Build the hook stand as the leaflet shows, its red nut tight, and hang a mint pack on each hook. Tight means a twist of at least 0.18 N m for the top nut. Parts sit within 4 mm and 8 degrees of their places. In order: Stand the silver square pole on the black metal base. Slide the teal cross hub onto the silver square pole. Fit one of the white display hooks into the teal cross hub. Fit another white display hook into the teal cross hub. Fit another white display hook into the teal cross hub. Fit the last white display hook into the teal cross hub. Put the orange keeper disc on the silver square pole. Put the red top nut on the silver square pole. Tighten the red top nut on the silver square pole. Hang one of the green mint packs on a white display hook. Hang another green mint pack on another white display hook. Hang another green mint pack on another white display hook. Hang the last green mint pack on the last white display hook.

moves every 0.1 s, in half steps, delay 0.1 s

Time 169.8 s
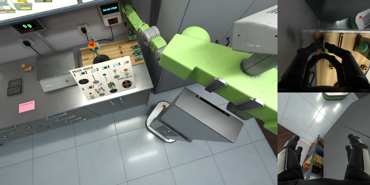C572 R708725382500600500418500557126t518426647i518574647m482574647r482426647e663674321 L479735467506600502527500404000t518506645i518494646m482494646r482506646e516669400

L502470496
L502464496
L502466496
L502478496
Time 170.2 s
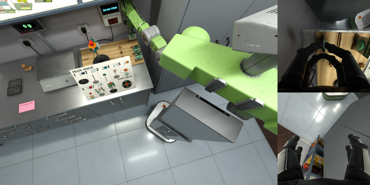C572 R708725382500600500418500557126t518426647i518574647m482574647r482426647e663674321 L479730467506600502527501404000t518506645i518494646m482494646r482506646e516667399

L501490498
hold
hold
L495498473500492500500e503518484
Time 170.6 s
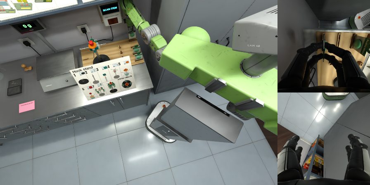C572 R708725382500600500418500557126t518426647i518574647m482574647r482426647e663674321 L479727468506600502527500404000t518506645i518494646m482494646r482506646e516665400

L489494447499482502500e504532467
L484490424499466502500
L479486411500452500500
L478482404498444499500
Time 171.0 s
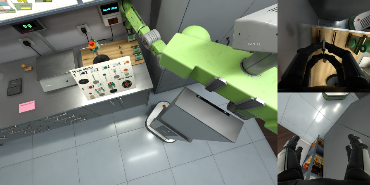C572 R708725382500600500418500557126t518426647i518574647m482574647r482426647e662674321 L477726458504600503541501409000t518506645i518494646m482494646r482506646e517670392

L477474406497442501500
L475466410497442501500
L474458413498442499500
L469452420498440499500
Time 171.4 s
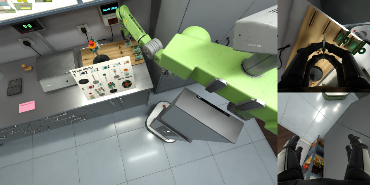C572 R708725382500600500418500558126t518426647i518574647m482574647r482426647e663674321 L472721438502600504575501434000t518506645i518494646m482494646r482506646e519672378

L460448424498440499500
L449444433498442499500e481470480
Re502502501 L438446443498442499500e467470490
Re501504503 L425454457500442500500e457466498
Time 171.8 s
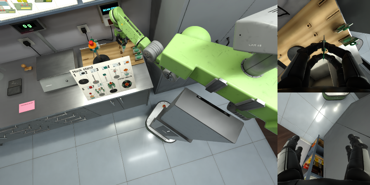C572 R708725382500600500418500557126t518426647i518574647m482574647r482426647e663674321 L463710423501600505596501472000t518506645i518494646m482494646r482506646e518666370

L418464467500442500500e449472505
L423476476500448500500e448482507
L431486482502458501500
L448494485501476503500
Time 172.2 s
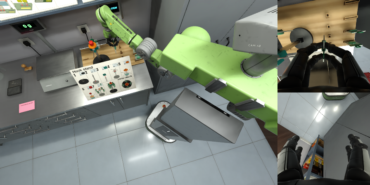C572 R708725382500600500418500558126t518426647i518574647m482574647r482426647e663675321 L446703416500600505599500515000t518506645i518494646m482494646r482506646e507660370

L464498488501490503500
L482500492
hold
hold
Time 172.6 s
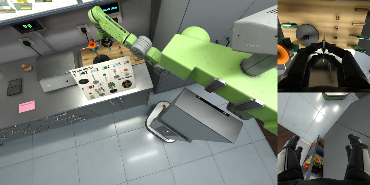C572 R708725382500600500418500558126t518426647i518574647m482574647r482426647e663675321 L437702414499600505596500527000t518506645i518494646m482494646r482506646e502658370

hold
L494498495500502504500
L488498492499502506500
L486500492498500508500
